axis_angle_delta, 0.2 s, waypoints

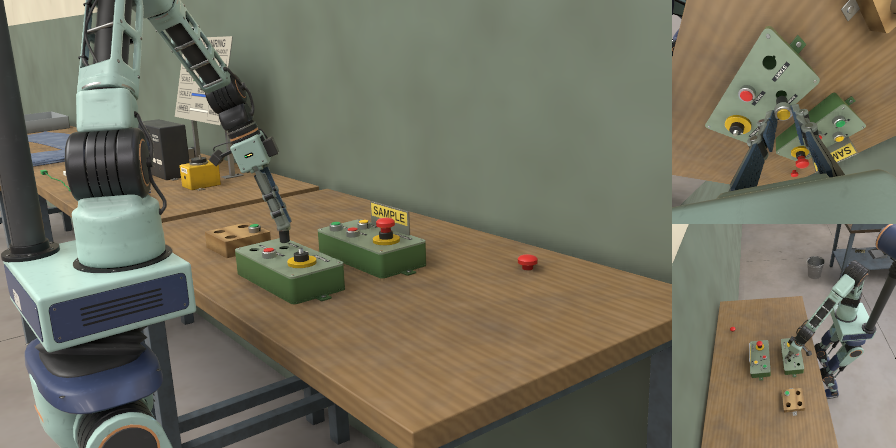R 438 240 123, 26 -19 -95, 56 83 -1, 28. Base. Camera -275 -1117 522, 51 82 -27, 84 -54 -7

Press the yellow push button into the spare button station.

position: -0.2 0.1 -0.9; rotation: 0.72 -0.08 0.69 0.7; gripper: 1.8
base: 0.0 0.0 0.0
